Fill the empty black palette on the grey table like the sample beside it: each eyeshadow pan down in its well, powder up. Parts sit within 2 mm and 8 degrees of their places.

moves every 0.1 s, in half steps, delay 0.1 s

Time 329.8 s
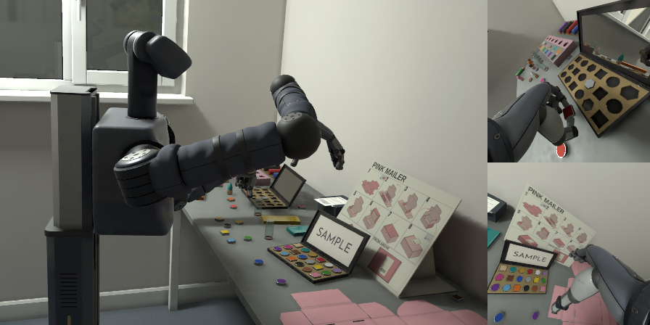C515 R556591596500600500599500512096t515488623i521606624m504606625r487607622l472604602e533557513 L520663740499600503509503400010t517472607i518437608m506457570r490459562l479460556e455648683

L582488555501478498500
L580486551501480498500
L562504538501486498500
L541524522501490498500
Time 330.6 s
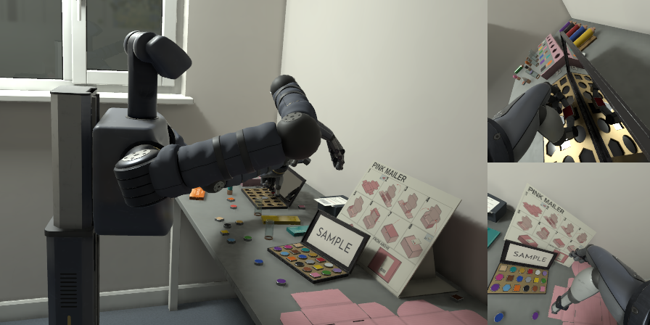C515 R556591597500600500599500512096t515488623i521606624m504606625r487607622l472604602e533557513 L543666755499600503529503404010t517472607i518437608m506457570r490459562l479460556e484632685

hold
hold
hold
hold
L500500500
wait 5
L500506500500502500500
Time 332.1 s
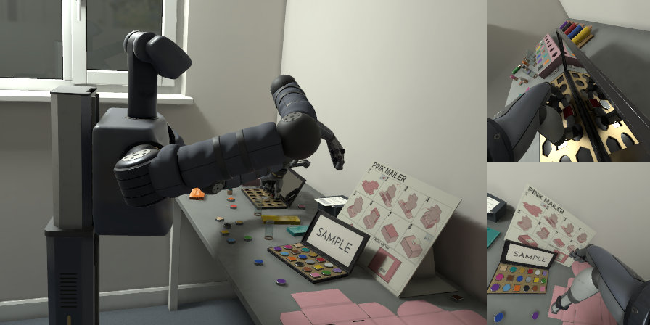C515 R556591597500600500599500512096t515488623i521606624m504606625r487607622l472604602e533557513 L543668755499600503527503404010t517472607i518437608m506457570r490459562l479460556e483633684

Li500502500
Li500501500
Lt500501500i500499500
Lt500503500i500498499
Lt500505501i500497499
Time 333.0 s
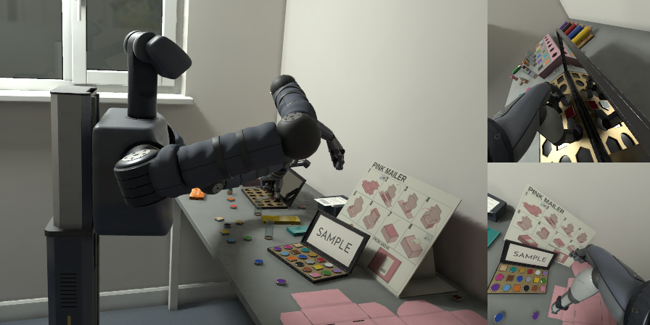C515 R556591597500600500599500512096t515488623i521606624m504606625r487607622l472604602e533557513 L543668755499600503527503404019t517478607i517431608m506457571r490459563l479460557e483633684

L500498500i500499500m500500502r500500502l500500502
L500494500
L500488500r500501501
L497480500
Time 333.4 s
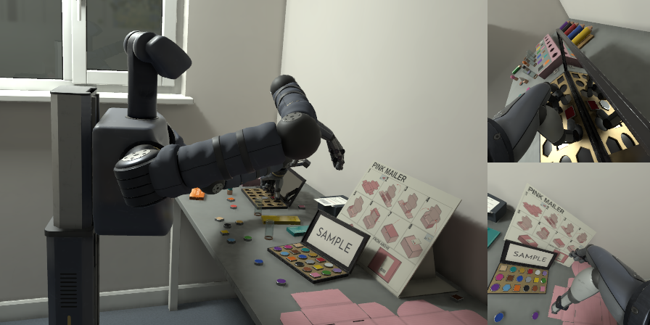C515 R556591597500600500599500512096t515488623i521606624m504606625r487607622l472604602e533557513 L543668755499600503527503404020t516478607i517429608m506457574r490459565l479461559e483633684

L489470504502504501500
L477464509500510503500
L456474520499520504500
L436486532499528504500
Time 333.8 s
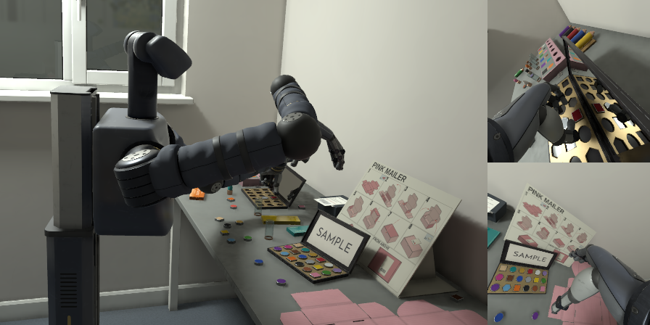C515 R556591596500600500599500512096t515488623i521606624m504606625r487607622l472604602e533557513 L541662756498600504524504403020t516478607i517429608m506457574r490460566l479461559e481633686

L421486543499534504500
L414476550499538507500
L414470558499538507500
L417470560500538506500
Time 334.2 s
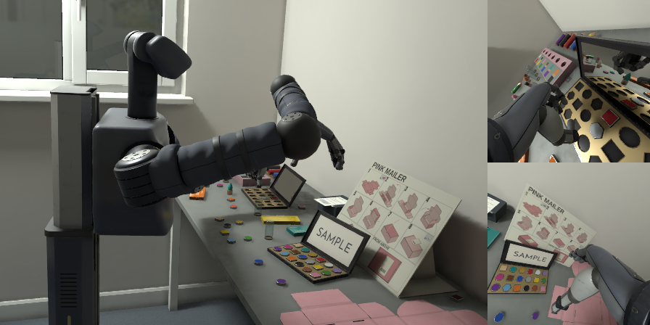C515 R556591597500600500599500512096t515488623i521606624m504606625r487607622l472604602e533557513 L525658764495600504500504400020t516478607i517429608m506457574r490460566l479461559e465635693

L418478564502538507500
L420488566502538507500
L423502565502536507500
L425512562502536507500
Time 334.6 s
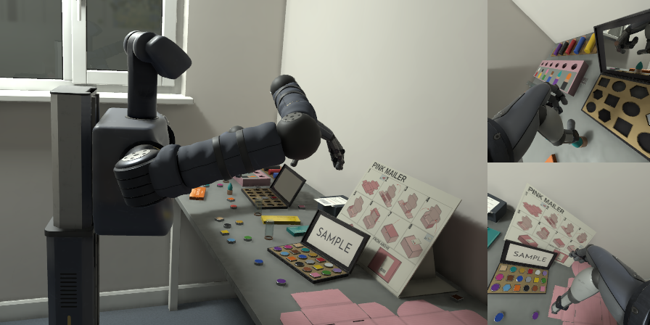C515 R556591597500600500599500512096t515488623i521606624m504606625r487607622l472604602e533557513 L507653778492599506471503404020t516478607i517429608m506457574r490460566l479461559e449631699

L426524555503538505500
L431532549503536505500
L451546532505526504500
L473552516503514503500
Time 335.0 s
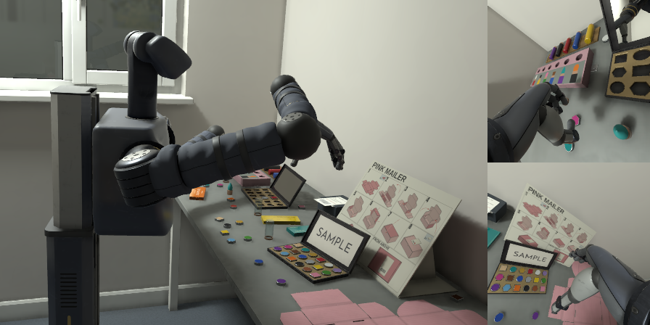C515 R556591597500600500599500512096t515488623i521606624m504606625r487607622l472604602e533557513 L492658791490599510447503415020t516478607i517429608m506457574r490460566l479461559e440628702

L489544504
L497526500
L501512498500500500500
hold
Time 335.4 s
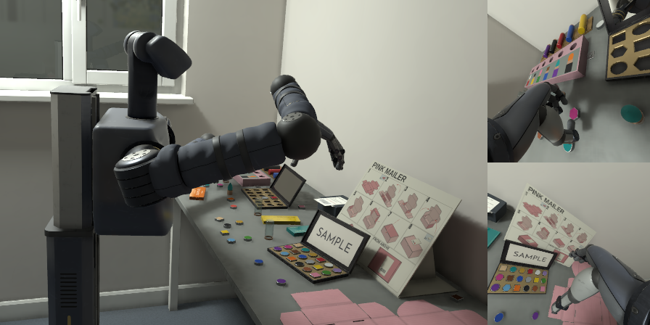C515 R556591597500600500599500512096t515488623i521606624m504606625r487607622l472604602e533557513 L488667793489599512441503419020t516478607i517429608m506457574r490460566l479461559e439630700

hold
hold
hold
L500514500500502500500t501495500i501505500
L499526502
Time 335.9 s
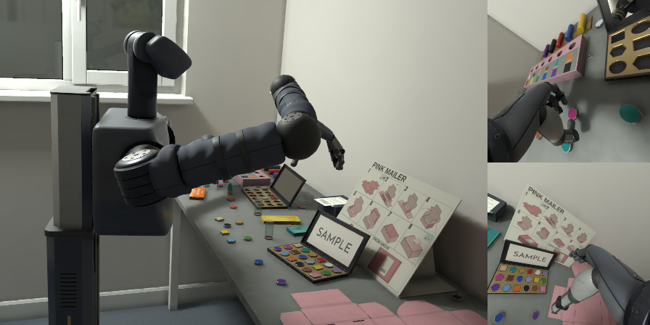C515 R556591597500600500599500512096t515488623i521606624m504606625r487607622l472604602e533557513 L489667793489599512441504419020t516478607i517429608m506457574r490460566l479461559e439630700

L498522499i501505500
L500510500t500498500i500505500
Lt500498500i500505500
Lt500502500i500501500
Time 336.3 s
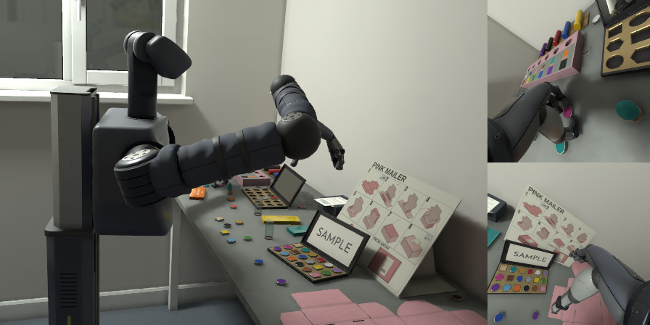C515 R556591597500600500599500512096t515488623i521606624m504606625r487607622l472604602e533557513 L488671793490599512441503420012t517473607i518435608m506457574r490460566l479461559e440631700

Lt500501499i500500499m500500499r500500499l500500499
Lt500499499i500502499m500500498r500499498l500500498
Lt500497499m500500497
Lr500499498l500500498
L498498499i500502499m500500498
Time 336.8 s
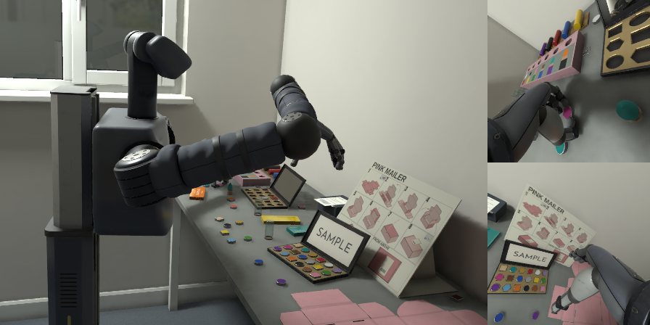C515 R556591597500600500599500512096t515488623i521606624m504606625r487607622l472604602e533557513 L488671793489599512441503420012t517473606i518436608m506457572r490459564l479460558e440631700

L500488500t500499499
L504474498
L515458495500496500500
L530448489500492500500
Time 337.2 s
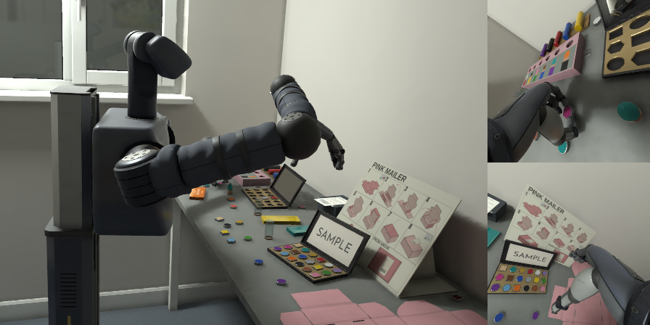C515 R556591597500600500599500512096t515488623i521606624m504606625r487607622l472604602e533557513 L489669793490599512441503420011t517472606i518436608m506457570r490459563l478460557e439630700

L561450484500484500500
L586462479500476500500
L599480474500470500500
L601494471500468500500
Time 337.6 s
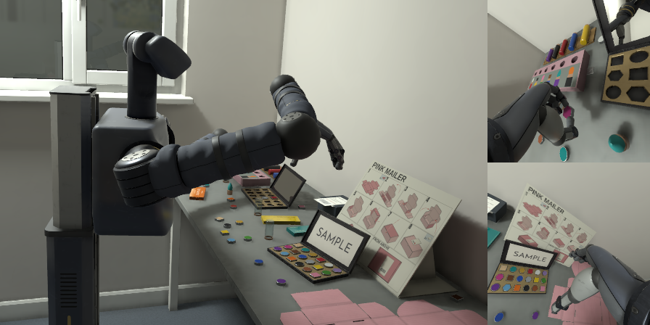C515 R556591597500600500599500512096t515488623i521606624m504606625r487607622l472604602e533557513 L501659790488599511450503413011t517472606i518436608m506457570r490459563l478460557e446628702

L599502464500470500500
L592504463501476498500
L567522471501484498500
L540538484500492500500
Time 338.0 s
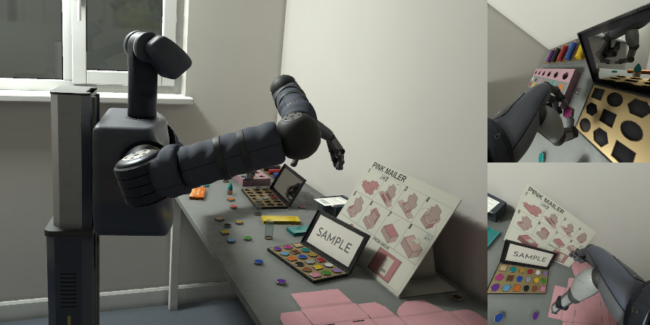C515 R556591597500600500599500512096t515488623i521606624m504606625r487607622l472604602e533557513 L521659782486599508470504405011t517472606i518436608m506457570r490459563l478460557e464626699

L516538493
L504524498
L498510499
hold
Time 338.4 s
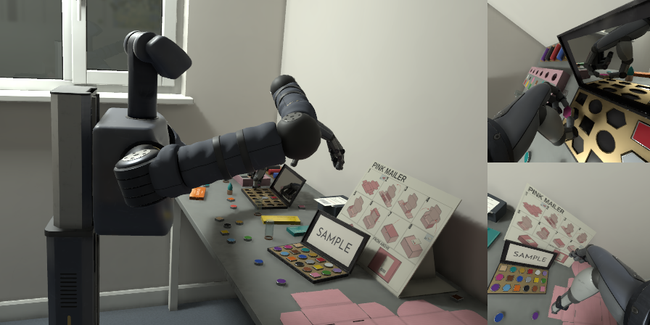C515 R556591597500600500599500512096t515488623i521606624m504606625r487607622l472604602e533557513 L527666780486599507473503404011t517472606i518436608m506457570r490459563l478460557e469627697

hold
L500500500500498500500
hold
hold
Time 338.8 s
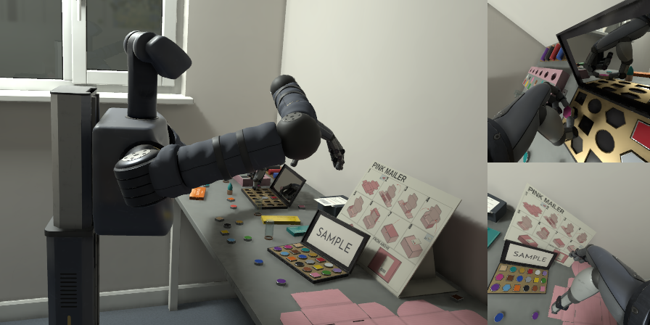C515 R556591597500600500599500512096t515488623i521606624m504606625r487607622l472604602e533557513 L527666780486599507474504404011t517472606i518436608m506457570r490459563l478460557e469627697

hold
L500506500
L501512498
L501510498
hold
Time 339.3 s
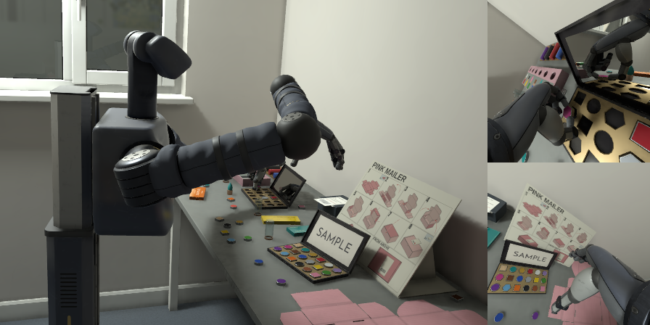C515 R556591597500600500599500512096t515488623i521606624m504606625r487607622l472604602e533557513 L527667780486599507474504403011t517472606i518436608m506457570r490459563l478460557e469627697

hold
hold
hold
Lt500500501
Lt500500501i500501500
